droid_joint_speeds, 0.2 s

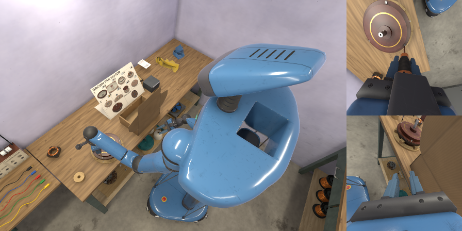R joints 4 -29 111 55 -55 66, 369 -89 128, 55 63 -55, 81 -26 52, 30. L joints 10 23 90 0 -111 -134, 560 304 211, 3 1 -100, -84 55 -2, 30. Torso joints 824. Base. Camera -8 502 1380, 25 -51 -83, -80 -58 11

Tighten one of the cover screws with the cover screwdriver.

[0.00, 0.00, 0.00, 0.00, 0.00, 0.00, 0.68, 0.00, 0.01, -0.01, 0.01, 0.01, 2.17, 1.00, 0.000, 0.000, 0.000, 0.00]
